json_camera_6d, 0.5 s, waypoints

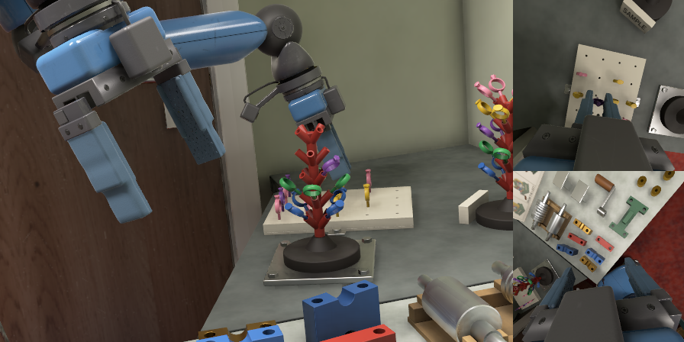R -68 2 600, 44 87 21, -49 43 -76, 94. L 124 -6 1145, 43 89 16, -15 25 -96, 22. Base. Camera 350, -11 -97 -24
{"right": {"position": [-0.068, 0.002, 0.600], "rotation": [0.752, -0.234, -0.617, -0.489, 0.431, -0.759], "gripper": 0.094}, "left": {"position": [0.124, -0.006, 1.145], "rotation": [0.892, -0.381, -0.244, -0.155, 0.250, -0.956], "gripper": 0.022}, "base": [0.000, 0.000, 0.000]}

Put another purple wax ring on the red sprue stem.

{"right": {"position": [-0.068, 0.002, 0.599], "rotation": [0.752, -0.234, -0.617, -0.489, 0.431, -0.759], "gripper": 0.094}, "left": {"position": [0.125, -0.048, 1.069], "rotation": [0.980, -0.153, 0.129, 0.152, 0.149, -0.977], "gripper": 0.021}, "base": [0.000, 0.000, 0.000]}
